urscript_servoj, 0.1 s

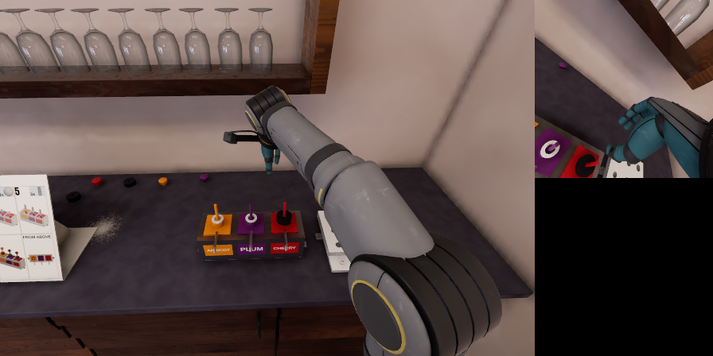R joints -23 7 -2 82 -23 61 40, 517 126 306, 0 0 -100, 97 -22 0, 35, tips 13 16 104, 18 63 105, 4 64 105. Torso joints 578. Base. Camera 25 156 662, 78 -3 -63, -4 -100 0
servoj([-0.4005, 0.1289, -0.0307, 1.4234, -0.3955, 1.0682, 0.6961])
rq_move(143)
set_thumb([0.013, 0.016, 0.104])
set_index([0.018, 0.063, 0.105])
set_middle([0.004, 0.064, 0.105])
set_torso([0.578])
set_base([0.000, 0.000, 0.0000])

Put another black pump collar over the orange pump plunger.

servoj([-0.3534, 0.1206, -0.0199, 1.3924, -0.2628, 1.0332, 0.4423])
set_thumb([0.013, 0.015, 0.104])
set_index([0.017, 0.064, 0.105])
